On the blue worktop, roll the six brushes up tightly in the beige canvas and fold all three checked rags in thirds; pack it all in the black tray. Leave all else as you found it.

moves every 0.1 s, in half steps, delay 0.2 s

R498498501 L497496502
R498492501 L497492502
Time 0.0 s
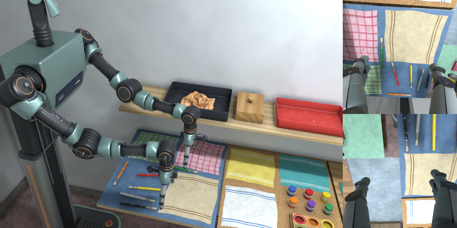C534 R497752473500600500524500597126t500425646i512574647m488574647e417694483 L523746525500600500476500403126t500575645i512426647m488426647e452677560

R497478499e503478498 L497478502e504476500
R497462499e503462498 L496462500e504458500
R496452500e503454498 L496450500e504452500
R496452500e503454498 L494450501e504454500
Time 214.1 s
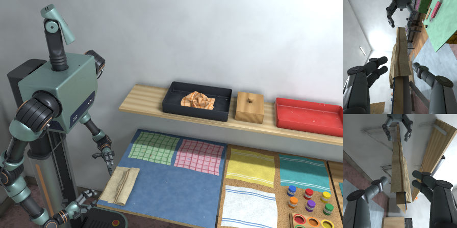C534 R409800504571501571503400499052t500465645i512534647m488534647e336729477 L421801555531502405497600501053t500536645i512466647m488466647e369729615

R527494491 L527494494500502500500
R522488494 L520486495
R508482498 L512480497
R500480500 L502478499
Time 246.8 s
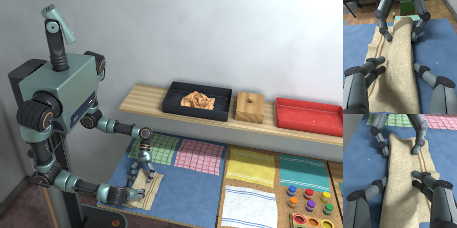C534 R459792508523568570597491477046t500469644i512531646m488533646e370739486 L465791529491568427404513524057t500537645i512463646m488463646e394739590

R502494499503500510500t500506499i500495500m500493499 L502492499501500506500t500494500i500506500m500507500
R503494498503500512500t500506499i500496500m500492499 L502492499501500509500t500494499i500506499m500507499
R503494498503500512500t500506499i500497500 L503494501502500511500t500494499i500506499m500507499
R504494500504500514500t500506499i500497500m500492499 L504492500504500514500t500494499i500505499m500506499
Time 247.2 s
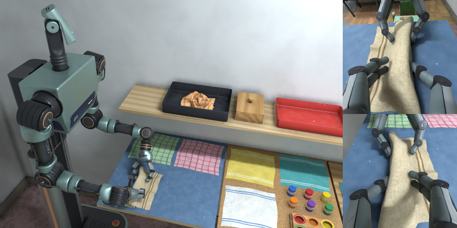C534 R460791508519568571597498477038t500472645i512525646m488530646e373740485 L465790529489568427403510524042t500529645i512470646m488470646e396739590

R506492499504500519500t500505499m500493499 L504492500506500518500i500504500m500505500
R503494498504500519500t500502500i500500501m500495500 L504492500506500518500t500495500i500504500m500505500
R502496499503500512500 L500496500504500511500t500498500i500502500m500503500
Rt500501500m500497500 Lt500500501i500500501
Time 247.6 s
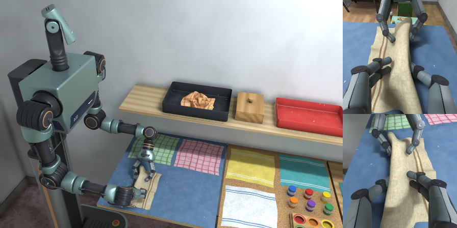C534 R461789507510568573597510477032t500475644i512522646m488526646e379740484 L466789529481568429403498524031t500524644i512476645m488475646e402739589

Rt500502500i500499500 Li500501501
Rm500497500
L500498500t500499500m500502500
Rt500502500i500498500
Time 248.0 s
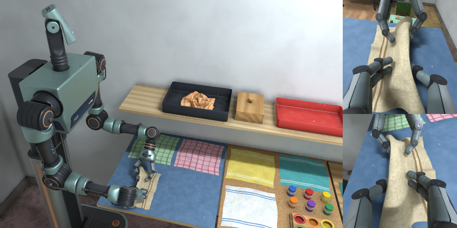C534 R461789507508568573596514477031t500476645i512523646m488525647e380740483 L466789529479569430403494524029t500523645i512477646m488477646e402739589

Rm500496499 Li500501500
Lt500499500m500502500
Rt500503500
Lt500499500i500501500
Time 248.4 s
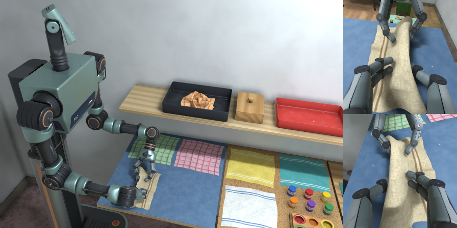C534 R461789507508568573596514477030t500476645i512521646m488525647e380740483 L467789528479569430403494524027t500523645i512478646m488478646e402739589

hold
Rt500502500
Rt500501500 Li500499500
Lm500501500
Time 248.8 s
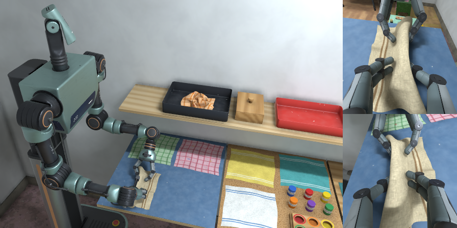C534 R461789507508568573596514477028t500477645i512521646m488524647e380740483 L467788528479569430403494524026t500522645i512479646m488478646e402739589

Rm500497500 Lt500501500
hold
Rt500501500 Lm500500501
hold
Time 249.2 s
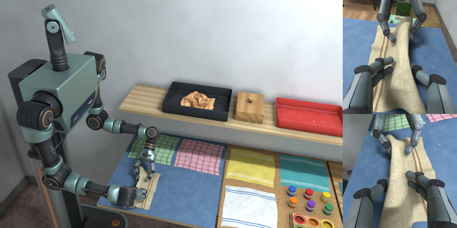C534 R461789507508568573596514477029t500477646i512521646m488524647e380740483 L467789529479569430403494524027t500522645i512478646m488478646e402739589

hold
Lt500500501
hold
hold
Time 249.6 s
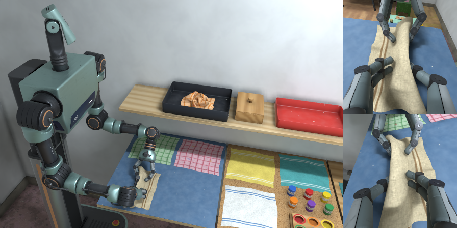C534 R461789507508568573596514477029t500476646i512521646m488524647e380740483 L467789529479569430403494524028t500523645i512478646m488478647e402739589

hold
hold
Lm500501500
hold
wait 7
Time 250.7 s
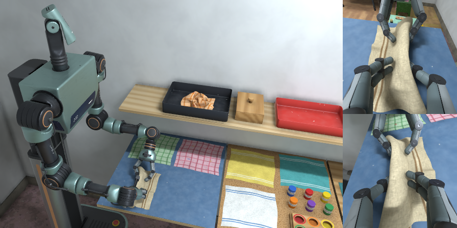C534 R461789507508568573596514477029t500476646i512521646m488524647e380740483 L467788529479569430403494524028t500523646i512478646m488478647e402739589

hold
hold
hold
hold
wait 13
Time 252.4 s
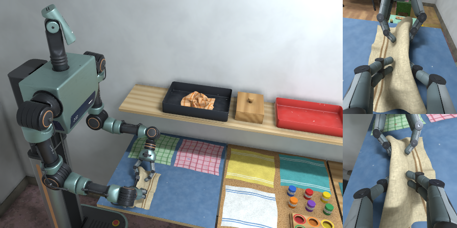C534 R461789507508568573596514477029t500476646i512521646m488524647e380740483 L467788529479569430403494524028t500523646i512478646m488478647e402739589

hold
hold
hold
hold
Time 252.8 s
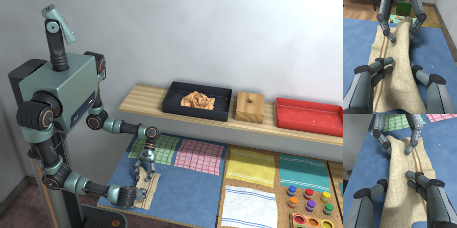C534 R461789507508568573596514477029t500476646i512521646m488524647e380740483 L467788529479569430403494524028t500523646i512478646m488478647e402739589

hold
hold
L500500500499500503500
L502500499
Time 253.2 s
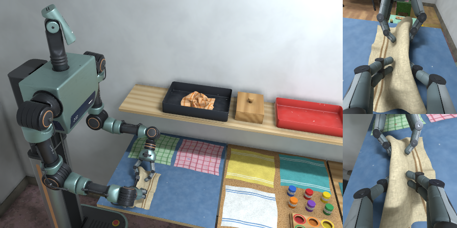C534 R461789507508568573596514477029t500476646i512521646m488524647e380740483 L467788529479569430403494524028t500523646i512478646m488478647e402739589

Ri500501500 L503500498500500504500t500503500i500497501m500498500
L503502498502500508500i500496501m500497500
Rm500499500 L503504501504500514500t500506500i500494501m500494500
Ri500501500 L503504501506500518500t500504500i500497500
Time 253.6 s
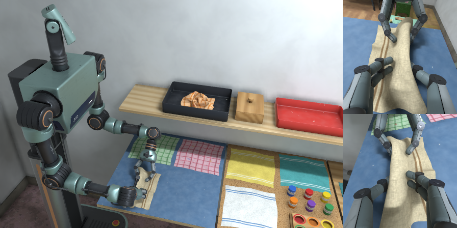C534 R461789507508568573596514477028t500477646i512521646m488523647e380740483 L467789528476568431403490524031t500525646i512476647m488476647e405740588

Rm500498499 L502504499505500516500t500506500i500496500m500494500
L502502499504500514500t500503500m500495499
Lt500501500m500498500
Rt500500499 Lt500501500i500498500m500497500
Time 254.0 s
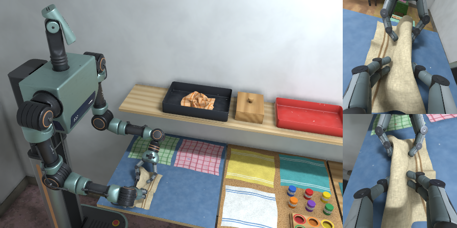C534 R461789507508568573596514477028t500477646i512522646m488522647e380740483 L468790528468566433405478523042t500531646i512472647m488471646e411739587

R495498503 L497500502
R491498505 Lt500503500i500496500m500494501
R489498504 L495500503499500498500
R489498504 L493500504500500496500t500503500i500496500m500492501
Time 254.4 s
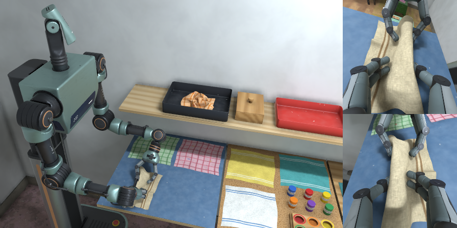C534 R460789508508568573596514477028t500477645i512522646m488522646e379740484 L468790528467566433406477523044t500532646i512470647m488471646e411739587

R490500506t500501500i500498500m500498500 L490502503500500496500t500504500i500496500m500490500
R490500506t500505499i500496499m500496499 L490502503500500496500m500490500
R489498504t500507499i500494499m500495499 L490502503500500496500t500505500i500495500m500488500
R489498504m500495499 L490502503500500496500m500489500
